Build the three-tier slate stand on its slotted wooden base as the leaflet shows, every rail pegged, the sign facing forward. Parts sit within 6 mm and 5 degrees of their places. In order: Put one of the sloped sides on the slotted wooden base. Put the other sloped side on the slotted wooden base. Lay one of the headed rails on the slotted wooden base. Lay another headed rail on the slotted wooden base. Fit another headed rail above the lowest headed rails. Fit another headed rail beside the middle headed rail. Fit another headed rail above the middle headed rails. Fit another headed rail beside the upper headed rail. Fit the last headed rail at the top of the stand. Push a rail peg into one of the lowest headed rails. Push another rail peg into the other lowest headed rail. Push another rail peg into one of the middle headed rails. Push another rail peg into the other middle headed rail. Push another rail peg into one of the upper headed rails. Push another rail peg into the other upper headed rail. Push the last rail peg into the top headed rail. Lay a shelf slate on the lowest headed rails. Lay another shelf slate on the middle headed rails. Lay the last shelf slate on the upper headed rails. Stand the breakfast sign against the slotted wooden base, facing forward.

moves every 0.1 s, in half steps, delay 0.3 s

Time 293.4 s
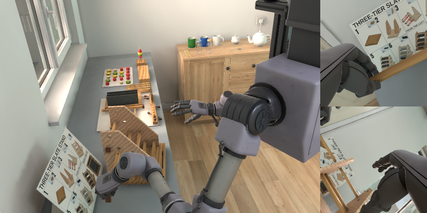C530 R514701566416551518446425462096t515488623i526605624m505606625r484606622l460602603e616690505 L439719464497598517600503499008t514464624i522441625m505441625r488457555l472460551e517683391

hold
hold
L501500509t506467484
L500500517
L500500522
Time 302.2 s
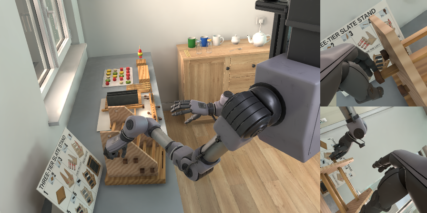C530 R514701566416551517446425462096t515488623i526605624m505606625r484606622l460602603e616690505 L440719521499599514600501498032t515477624i523430625m505430625r489460566l473462559e523683455

L501498537
L500498532
L501502526
L501502520
L500500511
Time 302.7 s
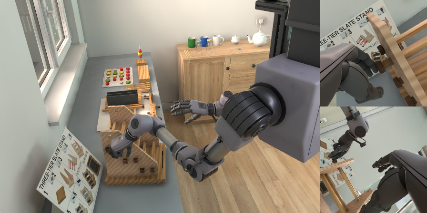C530 R514701566416551518446425462096t515488623i526605624m505606625r484606622l460602603e616690505 L445719523500599514600500498032t515477624i523430625m505430625r489460566l473462559e527683458

hold
hold
hold
hold
hold
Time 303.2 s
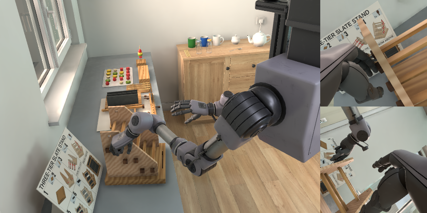C530 R514701566416551518446425462096t515488623i526605624m505606625r484606622l460602603e616690505 L445719527500599513600500498032t515477624i523430625m505430625r489460566l473462559e526681461

L499490480
L499474457
L504454439500496500500
L510440433501490498500
L523450434501478498500
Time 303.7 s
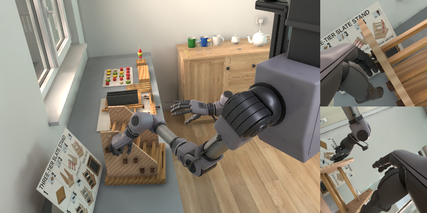C530 R514701566416551518446425462096t515488623i526605624m505606625r484606622l460602603e616690505 L445718526500599514600500498032t515477624i523430625m505430625r489460566l473462559e527682460

L535466432501468498500
L542476430499462497500
L540478434499462497500
L540476434501462498500
L541478432501462498500
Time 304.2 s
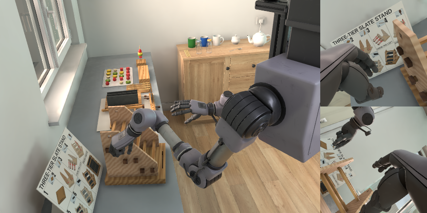C530 R514701566416551517446425462096t515488623i526605624m505606625r484606622l460602603e616690505 L450706508498599515599500513032t515477624i523430625m505430625r489460566l473462559e530687451

L541478432501462496500
L540478434500464496500
L535480443499468497500
L527486457498474499500
L516492476498484499500
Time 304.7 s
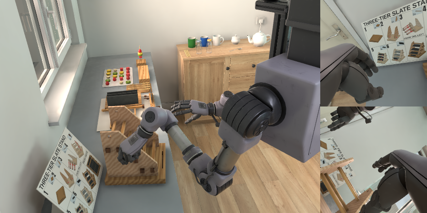C530 R514701566416551517446425462096t515488623i526605624m505606625r484606622l460602603e616690505 L460700491495599515589498545032t515477624i523430625m505430625r489460566l473462559e538691446

L505498493
hold
L500500500
hold
B502498500
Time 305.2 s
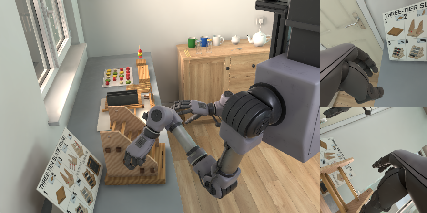C530 R514701566416551518446425462096t515488623i526605624m505606625r484606622l460602603e616690505 L466697481493599514579497561032t515477624i523430625m505430625r489460566l473462559e541692444

B505496501
B508493502
B511490503
B514486503
B518483504
B521480505
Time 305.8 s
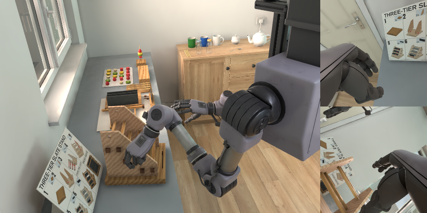C530 R514701568416551517446425462096t515488623i526605624m505606625r484606622l460602603e616690508 L466697483493599514579497561032t515477624i523430625m505430625r489460566l473462559e541692447

B524478505
B527476506
B530473507
B532471507
B535468507
